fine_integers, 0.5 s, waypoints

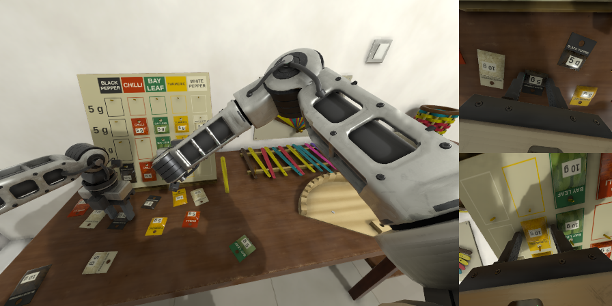R 614 -80 145, 91 -24 -34, 26 97 0, 58. L 526 142 15, 0 0 -100, -46 -89 0, 44. Base. Camera 122 -37 420, 77 -35 -53, -41 -91 0
61449,-7990,14466,2469,19080,-1745,5823,52564,14218,1495,30492,-7516,58,4434,0,0,0

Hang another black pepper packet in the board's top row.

61434,-7973,14494,2475,19078,-1736,5823,55006,13811,9258,28191,-14620,3129,4165,1,-2,-2
